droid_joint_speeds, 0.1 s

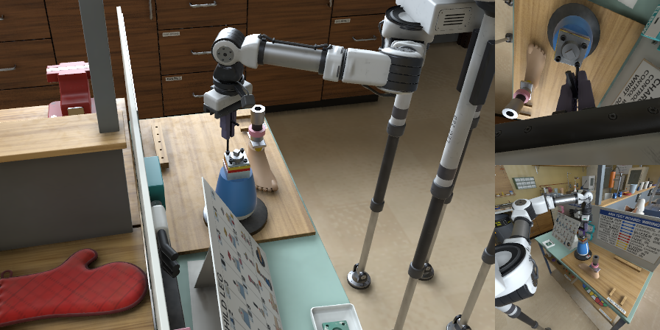R joints -65 110 88 89 -110 -92 -147, 756 170 1070, 0 -1 -100, 85 53 0, 4. Torso joints 667. Base. Camera 988 1281 1865, -19 -76 -62, -97 23 3

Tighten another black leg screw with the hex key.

[0.03, -0.04, 0.05, -0.01, 0.04, 0.02, -0.07, 1.00, 0.000, 0.000, 0.000, 0.00]
